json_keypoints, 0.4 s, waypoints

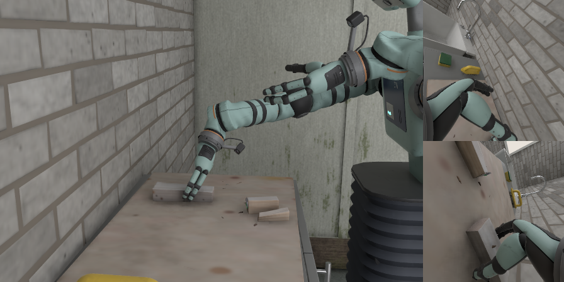R 617 183 39, 44 0 -90, 0 100 0, 70, tips 13 -2 105, 18 80 105, 3 81 105. L 420 363 325, 86 -49 -10, -41 -81 42, 81, tips 13 10 103, 18 -89 104, 3 -89 105. Camera 454 1212 411, 11 -97 -23, -99 -11 0
{"right": {"points": [563.9, 182.6, 146.3, 616.6, 137.7, 38.5, 616.9, 227.4, 38.6], "thumb": [12.6, -1.7, 104.6], "index": [17.7, 80.5, 105.4], "middle": [3.5, 80.9, 105.2]}, "left": {"points": [316.5, 421.8, 337.1, 399.5, 322.0, 345.6, 440.9, 403.6, 303.8], "thumb": [12.7, 10.2, 103.3], "index": [17.8, -89.0, 104.3], "middle": [3.4, -89.5, 105.3]}}

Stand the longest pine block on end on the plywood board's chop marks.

{"right": {"points": [563.9, 182.9, 146.3, 616.6, 148.9, 38.4, 616.7, 217.5, 38.7], "thumb": [12.7, 9.8, 104.6], "index": [17.7, 68.0, 105.4], "middle": [3.5, 68.5, 105.3]}, "left": {"points": [316.6, 422.1, 336.8, 399.6, 322.3, 345.4, 441.0, 404.0, 303.7]}}
